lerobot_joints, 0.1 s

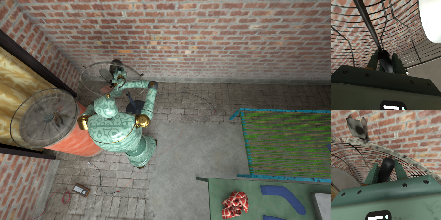R joints 105 19 -96 108 34 -89 -63, 594 17 1276, 97 23 -2, 23 -97 7, 42. L joints 55 19 -65 102 -44 -69 53, 592 37 1234, 85 -12 51, -34 61 71, 36. Torso joints 374. Base. Camera -341 -459 2359, 40 3 -91, -1 -100 -4
{"right_j1.pos": 105.2, "right_j2.pos": 19.2, "right_j3.pos": -95.6, "right_j4.pos": 108.4, "right_j5.pos": 34.4, "right_j6.pos": -89.2, "right_j7.pos": -62.7, "right_grip.pos": 38, "left_j1.pos": 55.4, "left_j2.pos": 19.1, "left_j3.pos": -64.8, "left_j4.pos": 102.3, "left_j5.pos": -44.0, "left_j6.pos": -68.5, "left_j7.pos": 53.3, "left_grip.pos": 32, "t1.pos": 373.6, "forward.pos": 0.0, "left.pos": 0.0, "turn_left.pos": 0.0}

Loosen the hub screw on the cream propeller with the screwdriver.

{"right_j1.pos": 105.4, "right_j2.pos": 19.3, "right_j3.pos": -96.3, "right_j4.pos": 110.3, "right_j5.pos": 33.6, "right_j6.pos": -92.7, "right_j7.pos": -63.2, "right_grip.pos": 28, "left_j1.pos": 56.5, "left_j2.pos": 20.7, "left_j3.pos": -65.9, "left_j4.pos": 104.1, "left_j5.pos": -43.3, "left_j6.pos": -67.2, "left_j7.pos": 50.4, "left_grip.pos": 22, "t1.pos": 373.6, "forward.pos": 0.0, "left.pos": 0.0, "turn_left.pos": 0.0}
